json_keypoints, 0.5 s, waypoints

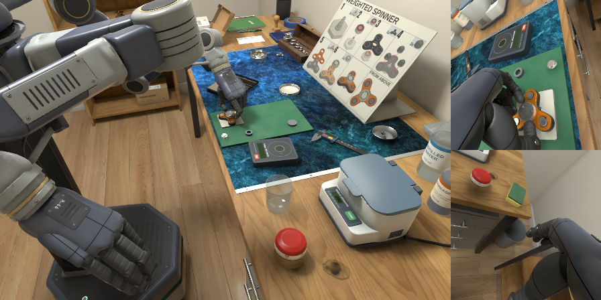R 267 -470 187, 0 0 -100, 94 -34 0, 96, tips 15 -12 123, 21 106 124, 4 106 125, -13 107 122, -28 104 102. L 489 105 28, -1 1 -100, -53 85 1, 17, tips 17 -24 106, 17 -69 108, 6 -43 74, -10 -41 65, -22 -40 58. Base. Camera 429 -732 594, 3 76 -65, 100 -9 -5
{"right": {"points": [267.0, -470.8, 307.0, 212.2, -450.6, 187.2, 321.2, -490.3, 186.8], "thumb": [15.0, -12.0, 123.1], "index": [21.1, 105.7, 124.2], "middle": [4.0, 106.3, 125.3], "ring": [-12.5, 106.7, 121.6], "little": [-28.2, 104.4, 102.2]}, "left": {"points": [489.8, 104.6, 148.2, 479.2, 120.9, 28.3, 498.8, 89.5, 28.0], "thumb": [17.2, -24.3, 106.5], "index": [17.0, -69.3, 107.9], "middle": [6.4, -43.3, 73.7], "ring": [-9.8, -40.6, 64.9], "little": [-21.8, -40.0, 57.8]}, "base": [0.0, 0.0, 0.000]}

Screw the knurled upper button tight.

{"right": {"points": [267.1, -470.9, 306.8, 212.3, -450.7, 187.0, 321.3, -490.4, 186.6]}, "left": {"points": [488.3, 104.7, 148.1, 469.5, 105.9, 28.1, 506.6, 103.9, 28.1], "thumb": [16.9, -24.6, 107.0], "middle": [6.5, -43.6, 73.0], "ring": [-9.8, -40.6, 66.1], "little": [-21.0, -39.0, 59.5]}, "base": [-0.1, 0.2, 0.000]}
